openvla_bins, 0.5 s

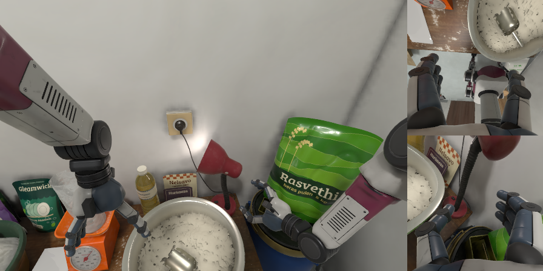R 169 221 656, -51 -22 83, 57 -81 14, 81, tips 0 -50 145, 23 48 147, 0 48 147, -23 48 147. L -211 228 417, 4 94 33, 99 -8 11, 126, tips 0 76 145, 23 -74 147, 0 -74 147, -23 -74 147. Camera 729, 0 -84 -54

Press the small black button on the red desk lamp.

111 151 188 127 123 122 164 128 128 128 128 128 128 128 128 128 128 128 128 128 128 128 128 128 128 255 128 128 128 128 128 128 128 128 128 128 128 128
